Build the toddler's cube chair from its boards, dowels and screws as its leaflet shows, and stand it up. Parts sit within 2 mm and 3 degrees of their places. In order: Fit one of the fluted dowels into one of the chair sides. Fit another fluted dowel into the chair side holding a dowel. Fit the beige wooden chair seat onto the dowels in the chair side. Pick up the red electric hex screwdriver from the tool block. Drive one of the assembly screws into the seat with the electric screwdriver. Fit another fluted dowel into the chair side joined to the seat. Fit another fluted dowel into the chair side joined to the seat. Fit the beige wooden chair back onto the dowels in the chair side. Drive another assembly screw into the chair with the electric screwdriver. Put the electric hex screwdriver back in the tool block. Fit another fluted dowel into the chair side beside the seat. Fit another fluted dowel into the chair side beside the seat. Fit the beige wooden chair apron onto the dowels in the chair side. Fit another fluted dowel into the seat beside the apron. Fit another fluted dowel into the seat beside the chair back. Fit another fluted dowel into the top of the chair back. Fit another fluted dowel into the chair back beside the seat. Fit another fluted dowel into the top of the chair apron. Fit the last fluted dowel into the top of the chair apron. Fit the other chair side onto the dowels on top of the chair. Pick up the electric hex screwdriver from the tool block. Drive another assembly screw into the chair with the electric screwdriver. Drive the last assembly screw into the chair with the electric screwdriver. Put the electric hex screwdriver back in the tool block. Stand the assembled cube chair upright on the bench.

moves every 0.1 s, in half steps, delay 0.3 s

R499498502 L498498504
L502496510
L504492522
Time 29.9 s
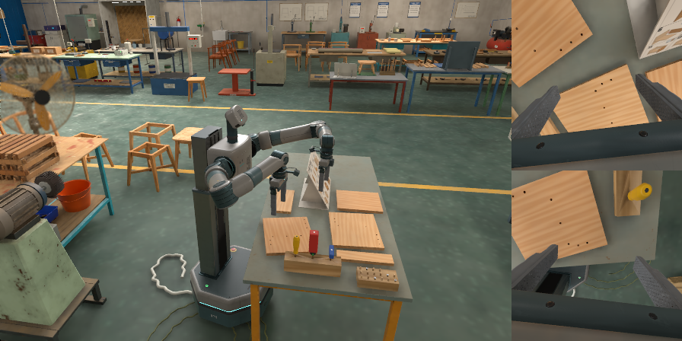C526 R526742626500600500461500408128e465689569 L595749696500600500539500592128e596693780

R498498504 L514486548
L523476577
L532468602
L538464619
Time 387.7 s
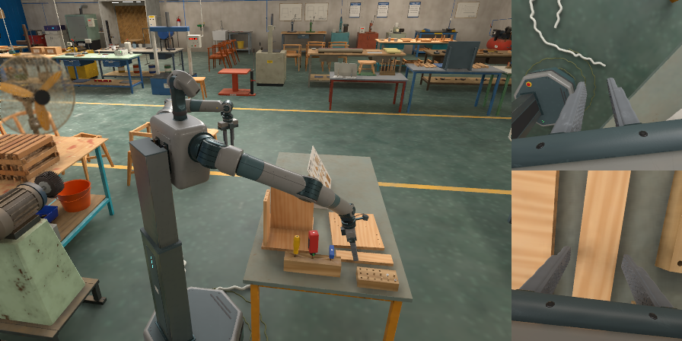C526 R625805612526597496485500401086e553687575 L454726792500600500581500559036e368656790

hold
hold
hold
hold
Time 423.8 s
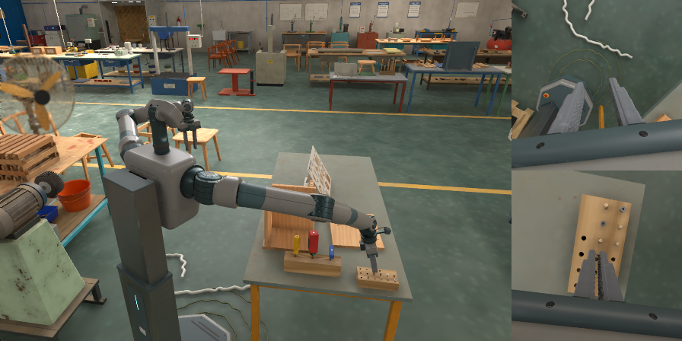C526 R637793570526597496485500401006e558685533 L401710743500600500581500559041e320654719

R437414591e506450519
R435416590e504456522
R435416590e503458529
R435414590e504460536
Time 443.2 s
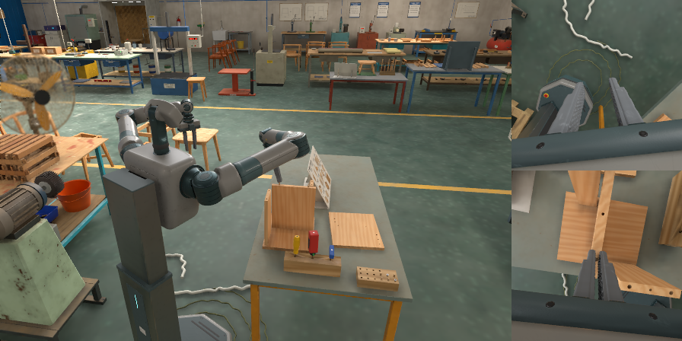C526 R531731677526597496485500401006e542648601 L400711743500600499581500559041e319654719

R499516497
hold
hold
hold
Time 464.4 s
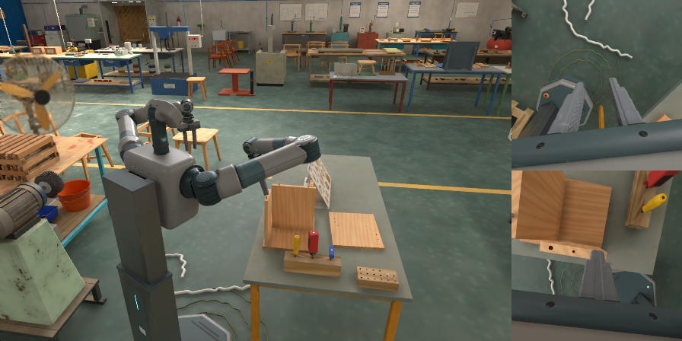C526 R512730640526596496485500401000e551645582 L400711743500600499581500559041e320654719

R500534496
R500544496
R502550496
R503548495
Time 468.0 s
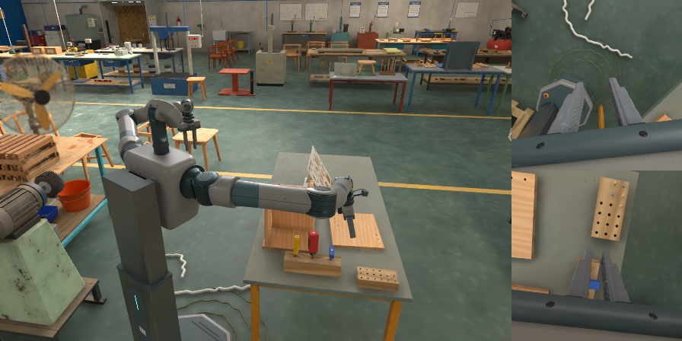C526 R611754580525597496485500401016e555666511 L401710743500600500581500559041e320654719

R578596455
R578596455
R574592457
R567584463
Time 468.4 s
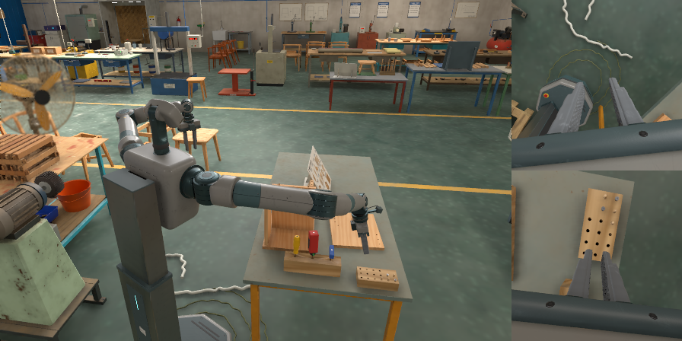C526 R626771572525597496485500401016e556671517 L401710743500600500581500559041e320654719

R551566472
R534546482
hold
R505508498
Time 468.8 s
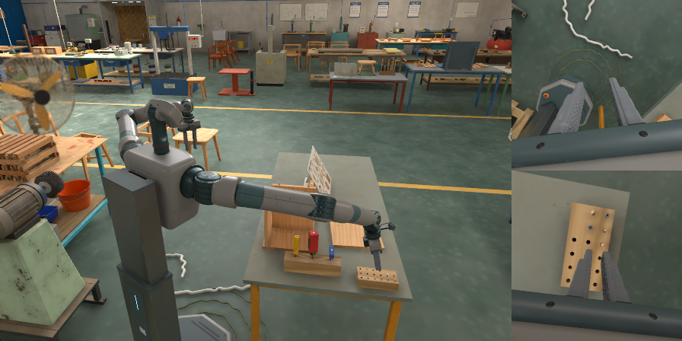C526 R639787564525597496485500401016e558681527 L401710743500600500581500559041e320654719

hold
R497498501
hold
hold
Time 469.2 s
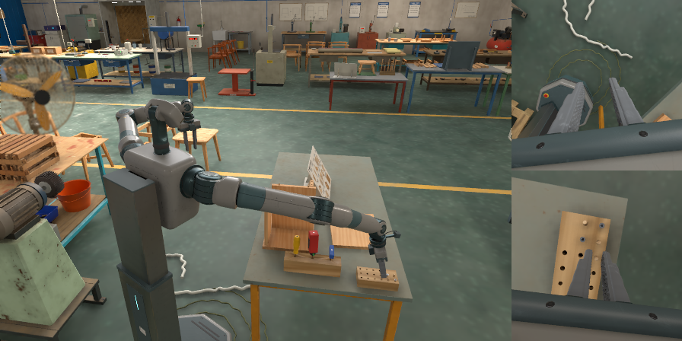C526 R644793561525597496485500401016e558687532 L401710743500600500581500559041e320654719

hold
hold
R495494502
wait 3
R496504500
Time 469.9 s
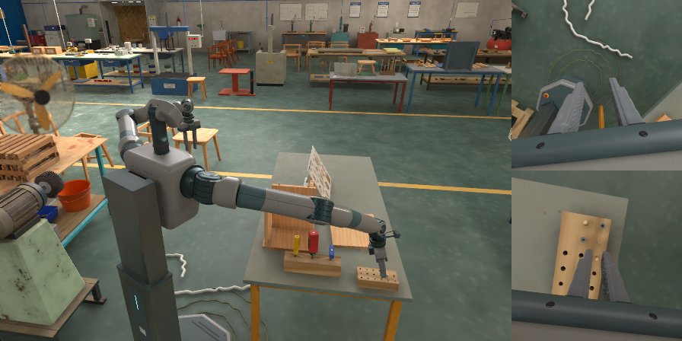C526 R644793561526597496485500401016e558687533 L401710743500600500581500559041e320654719

R495510497
R495520497
R496524495
R496524495
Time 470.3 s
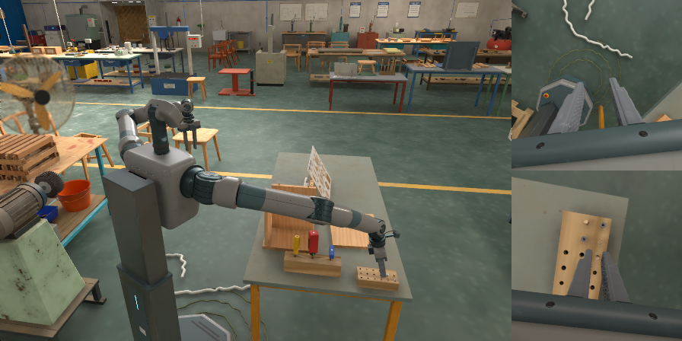C526 R643794562526597496485500401016e558687532 L401710743500600500581500559041e320654719

R496518498
hold
hold
hold
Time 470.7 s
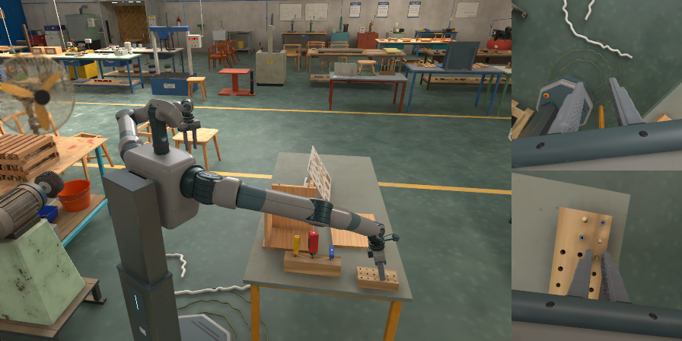C526 R643798561525597496485500401016e557690534 L401710743500600500581500559041e320654719

R496498498500500500484
hold
hold
hold
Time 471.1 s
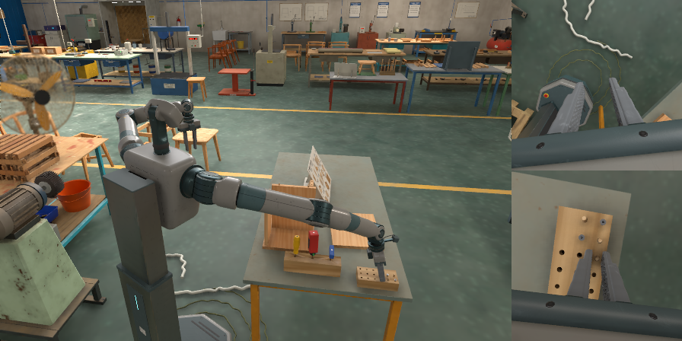C526 R643799561526597496485500401016e557691534 L401710743500600500581500559041e320654719

R498496499
R498486499
R497470501
R491442504
R480418512
R458406528
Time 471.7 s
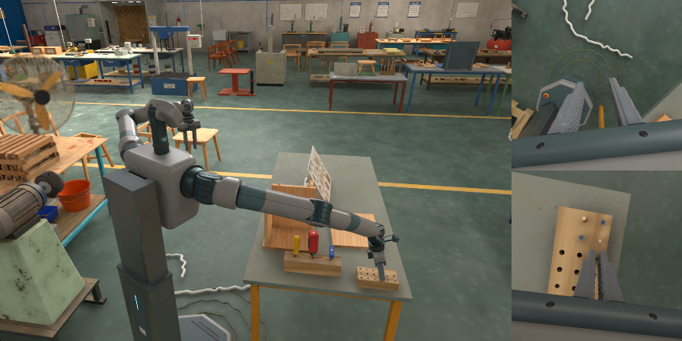C526 R643798561525597496485500401006e557691534 L401710743500600500581500559041e320654719

R434406545e501426451
R420408558
R416410562
R415412564
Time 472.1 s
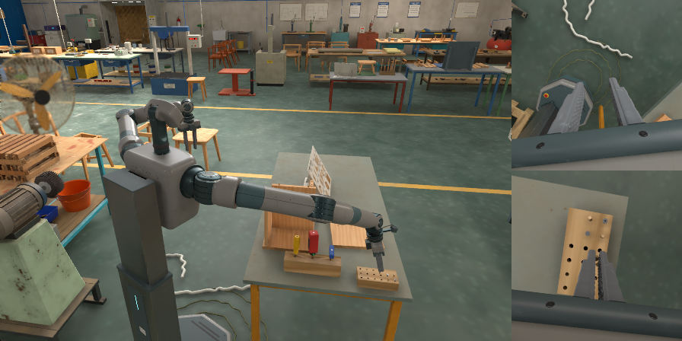C526 R639785564526596496485500401006e558682527 L401710743500600500581500559041e320654719

R416412562
R414412561
R414412561
R413412563e500466504
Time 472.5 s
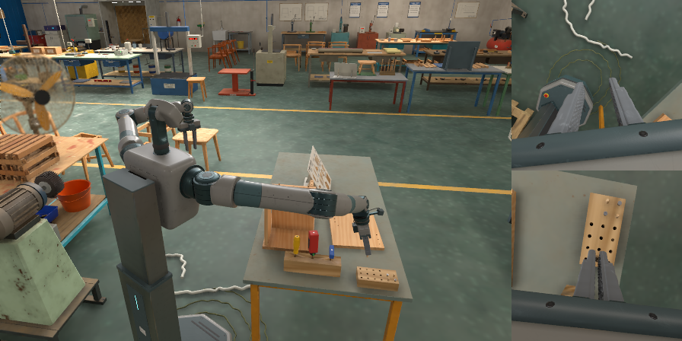C526 R625770575526596496485500401006e557671519 L401710743500600499581500559041e320654719

R415412564e501462512
R415412564
R416412562
R416410562
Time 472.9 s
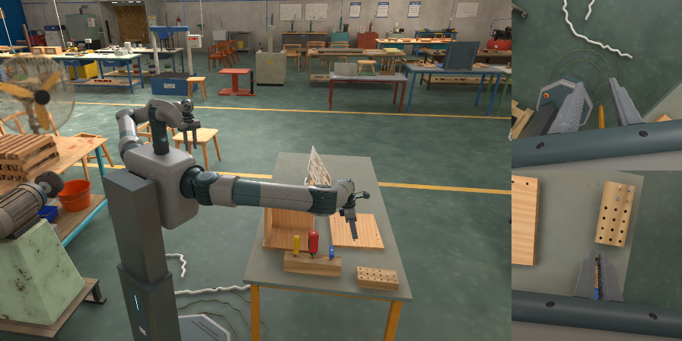C526 R611755586526596496485500401006e556666515 L401710743500600500581500559041e320654719

R415412564
R415410564
R413414563
R411420567e505454559
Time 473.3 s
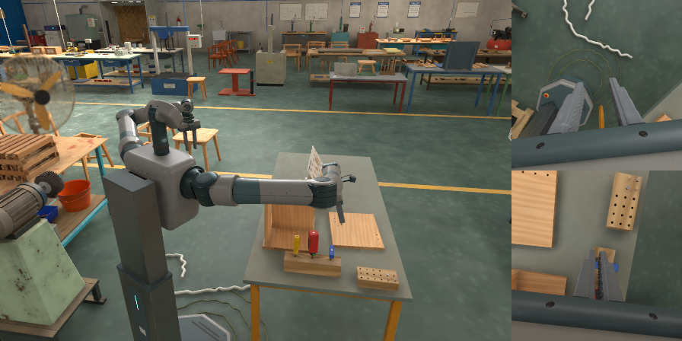C526 R598740597526596496485500401006e556660518 L401710743500600500581500559041e320655719

R406432568
R401454575
R397476577
R393494580
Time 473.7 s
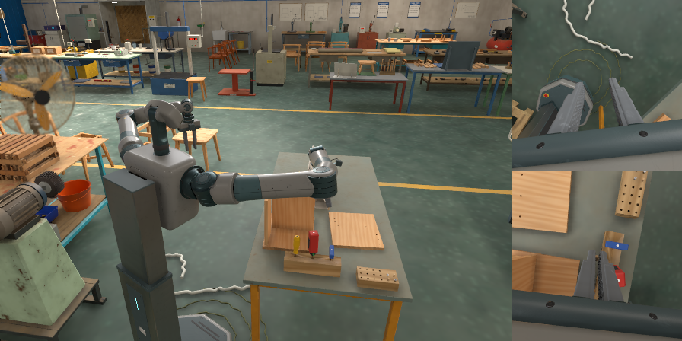C526 R583726608526596496485500401006e557653525 L401710743500600500581500559041e320655719

R392502582e499476601
R391506581e495478610
R391508581e490482614
R391508579e485484616
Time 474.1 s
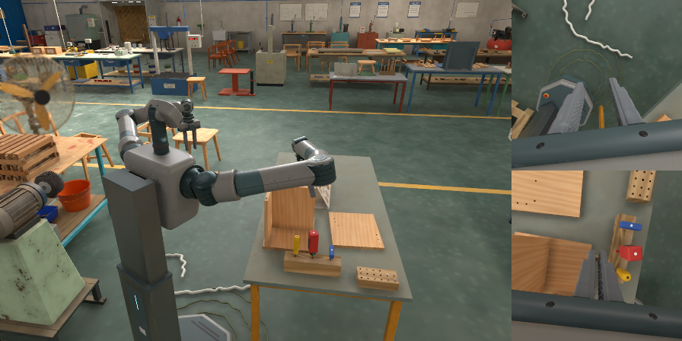C526 R566722622526596496485500401006e558648538 L401711743500600500581500559041e320654719

R393508580
R393506580
R391506581
R391508581
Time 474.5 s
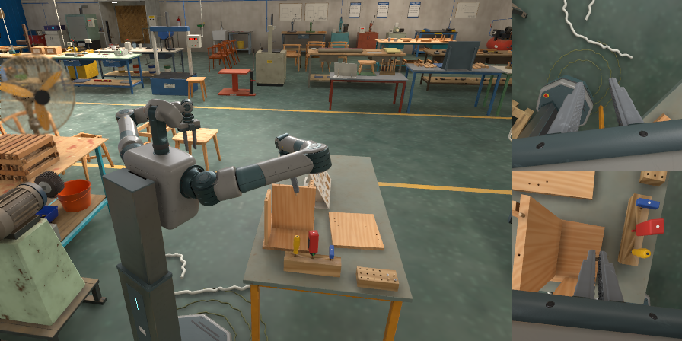C526 R547724636526596496485500401006e557644557 L400711743500600500581500559041e320654719

R394508578e455496621
R401512573e454498611
R416518562
R443526540
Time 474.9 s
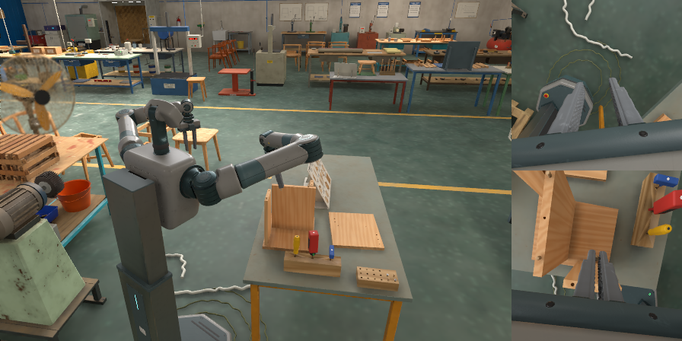C526 R529725651526596496485500401006e552643577 L400711743500600500581500559041e320654719

R472530519
R492522503
hold
hold
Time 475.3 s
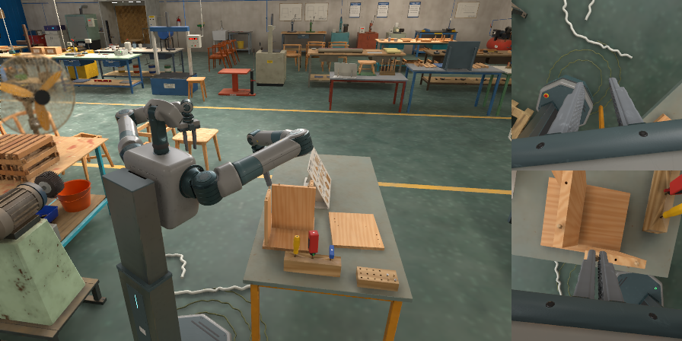C526 R516729661526596495485499401006e545643594 L400711743500600499581500559041e320654719

hold
hold
hold
hold
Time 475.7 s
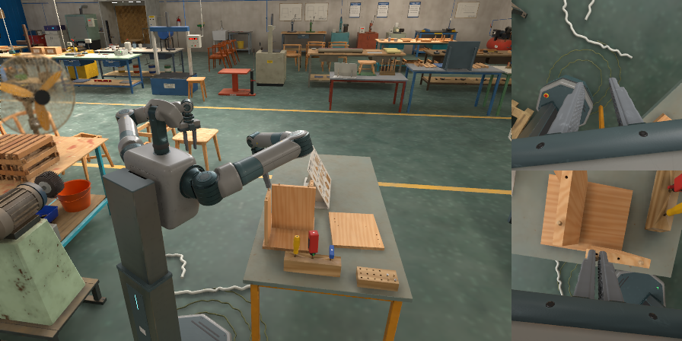C526 R515731661526597496485500401006e544644595 L401710743500600500581500559041e320654719

R502500496
R504500493
R504500493
hold
hold
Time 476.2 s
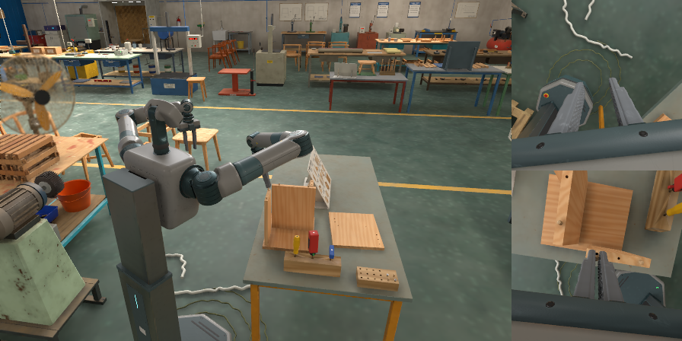C526 R515731661526597496485500401006e544644595 L400711743500600499581500559041e319654719

hold
R504498497
R505500498
R505502498
R504504497
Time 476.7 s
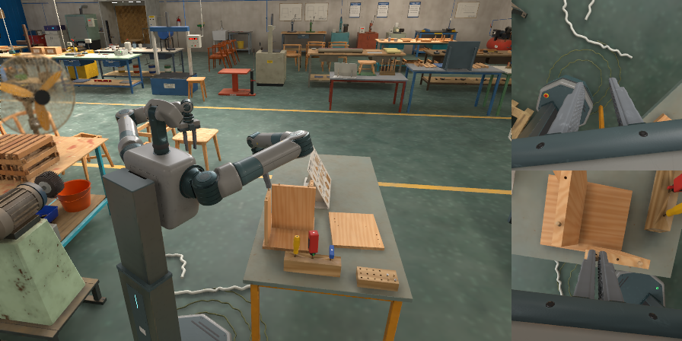C526 R516731661526597496485500401006e545645595 L400711743500600499581500559041e320654719

R502506496
R502508496
R499510497
R502512496
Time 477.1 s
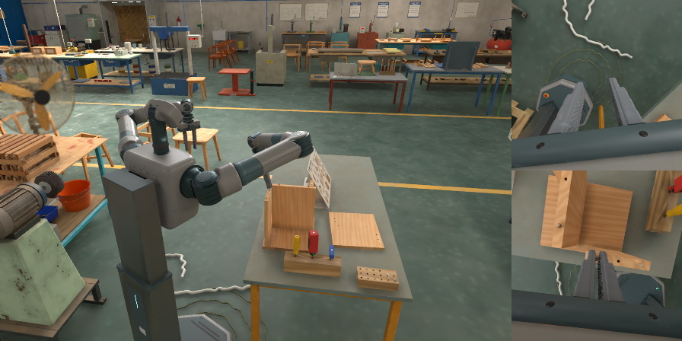C526 R516732661526597496485500401006e545645595 L400711743500600499581500559041e319654719

R502510496
hold
hold
hold
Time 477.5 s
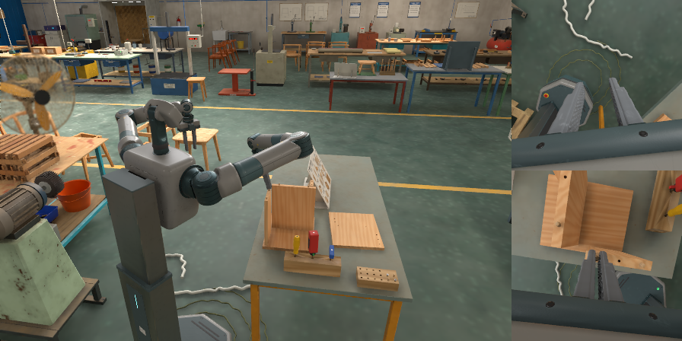C526 R516733661526597496485500401006e545646595 L400710743500600500581500559041e319654719

hold
hold
R504512497
R504518497
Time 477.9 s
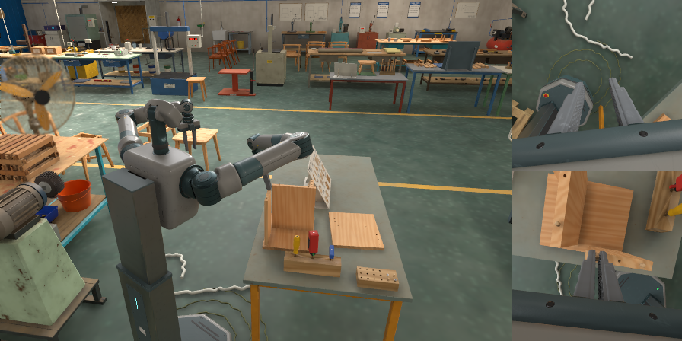C526 R516734661525597496485500401006e545646595 L400711743500600499581500559041e320654719

R505522496
R505522496
R504512497
R502500496500500500510
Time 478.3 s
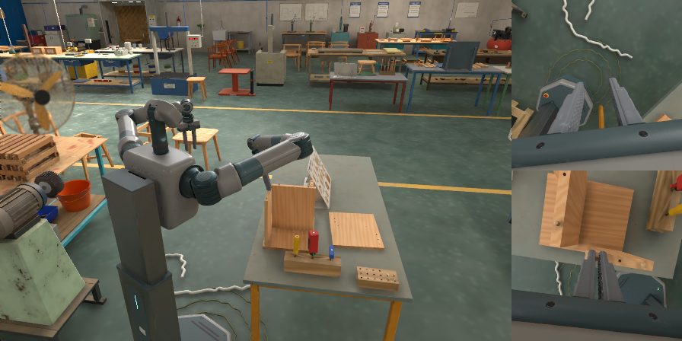C526 R516735661526597496485500401006e545647595 L400710743500600500581500559041e320654719

R499496497
hold
hold
R498494495
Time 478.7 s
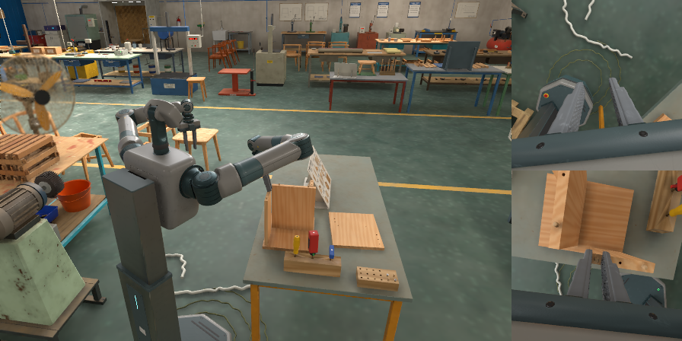C526 R517736661526596496485500401016e545648595 L401711743500600499581500559041e320654719

R497488496
R499480497
R496474498
R496474498
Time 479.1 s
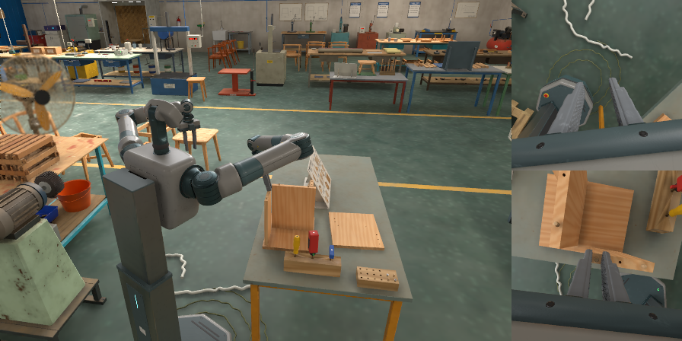C526 R516735661526596496485500401016e545647595 L400710743500600499581500559041e319654719

R497480496
hold
hold
hold
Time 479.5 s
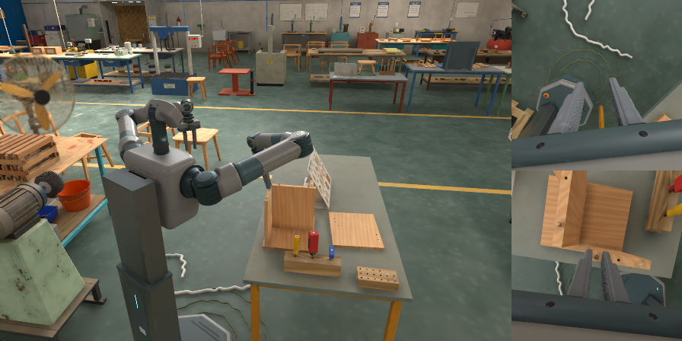C526 R516731661526596496485500401016e545645595 L400711743500600499581500559041e320654719

R499500497500500500484
hold
hold
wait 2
R502498496
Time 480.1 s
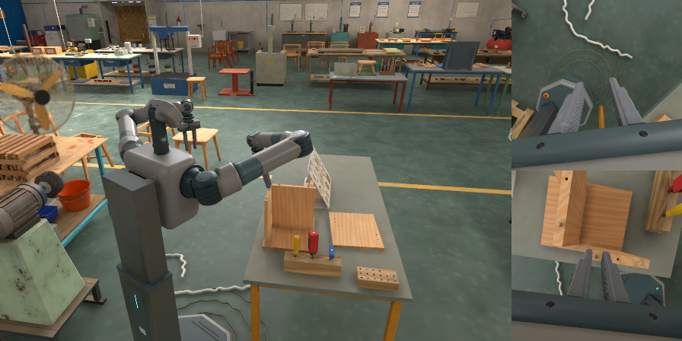C526 R516730661526596496485500401016e545645595 L400711743500600499581500559041e320654719

R502502496
R502508496
R499518497
R499526497
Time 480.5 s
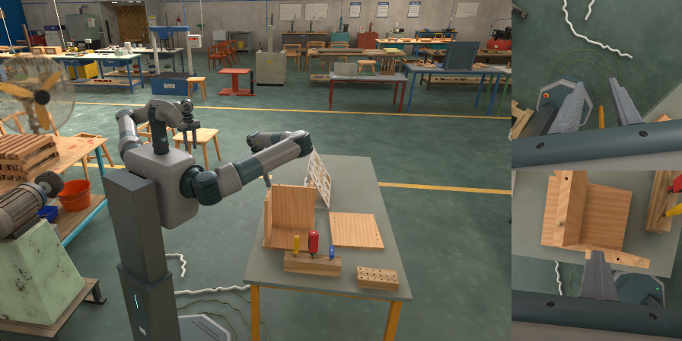C526 R516730661526596496485500401000e545645595 L400711743500600499581500559041e319654719

R499532497
R501544498e499522511
R501550498
R502550496
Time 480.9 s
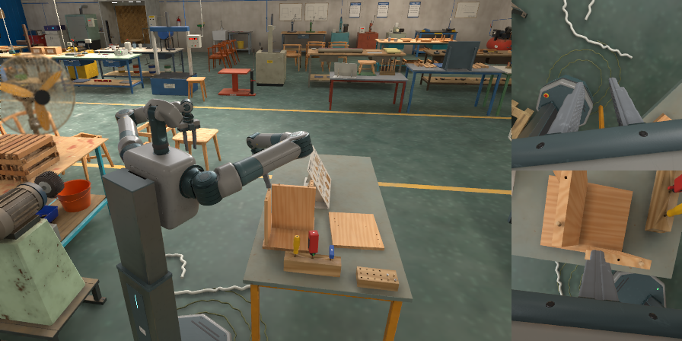C526 R516732661527596496485500401000e545646595 L400710743500600500581500559041e320654719

R502548496
hold
R502536496
R500526496
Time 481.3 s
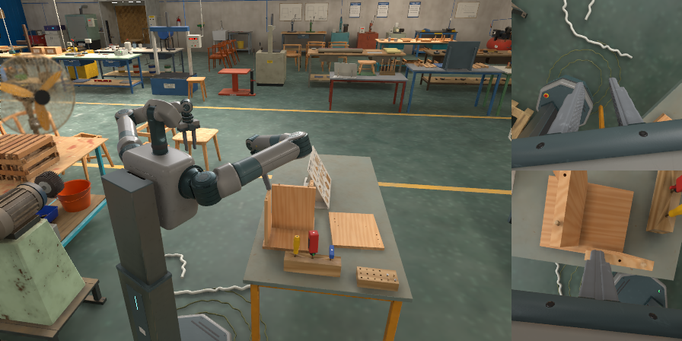C526 R516734661528596497485501401000e544646596 L400710743500600500581500559041e320654719

R500506496
R499478497
R500458496
R499446497
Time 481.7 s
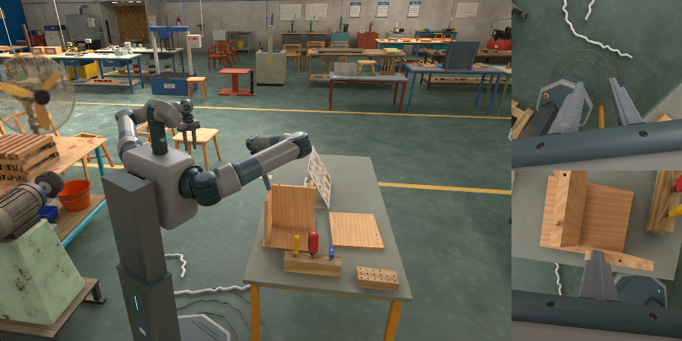C526 R516735661528596496485501401000e544647597 L400711743500600500581500559041e320654719

R497456494
R497476494
hold
hold
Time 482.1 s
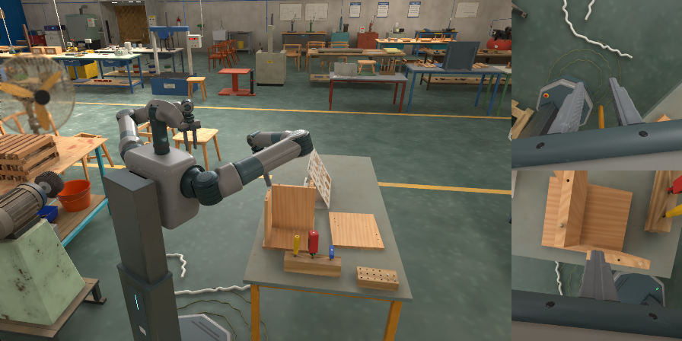C526 R516729661526596496485500401000e544644595 L401711743500600499581500559041e320654719

hold
hold
hold
B503502498
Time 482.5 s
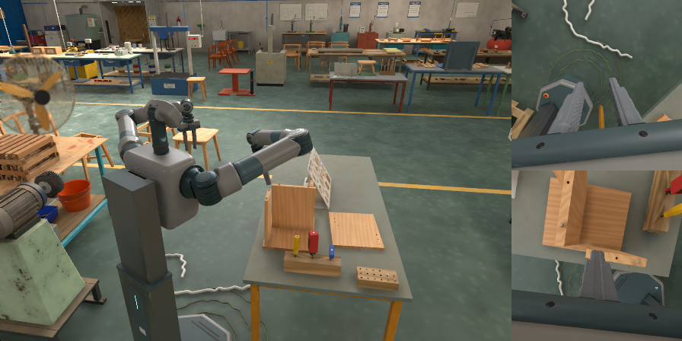C526 R516727661526596496485500401000e544642595 L400710743500600499581500559041e320654719

B508505495
B514508491
B520511487
B527514483
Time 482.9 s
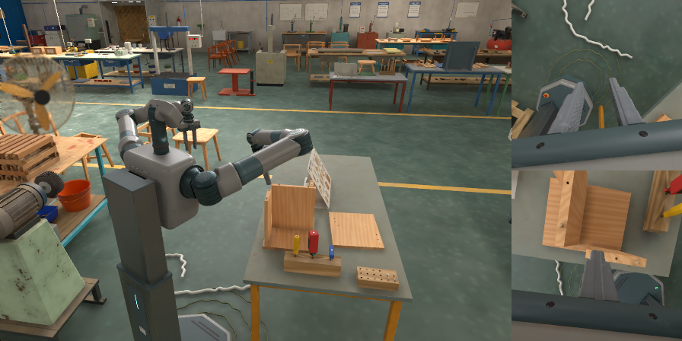C526 R516727661526596496485500401000e544642595 L401710743500600500581500558041e320654719

B532518480
B537520477
B541522474
B545524471
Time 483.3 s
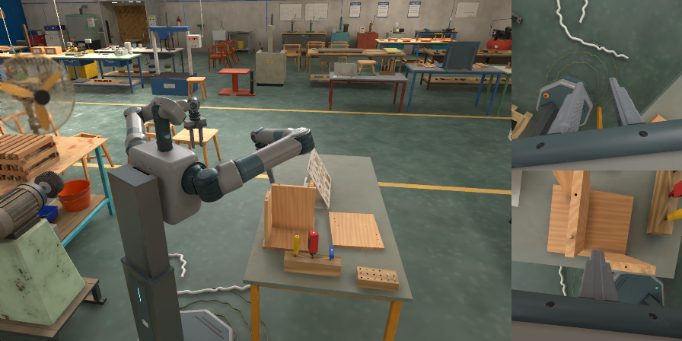C526 R522727667526596495481500402000e547643598 L410710754500600500584500555041e327654731

B548526468
B552528466
B555529465
B557530464
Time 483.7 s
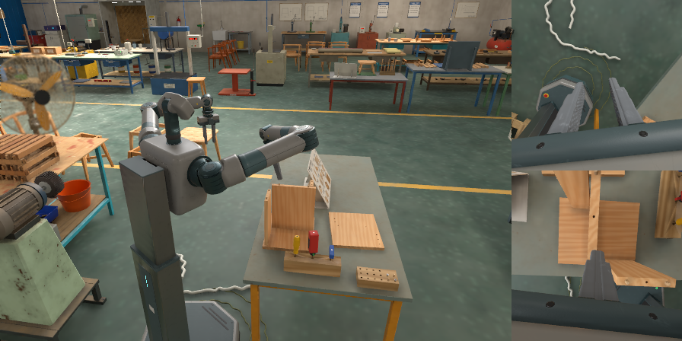C526 R533727676525596493473500404000e552643606 L429710772500600500588500548041e343654755

B558531463
B558531463
B558530463
B557530463
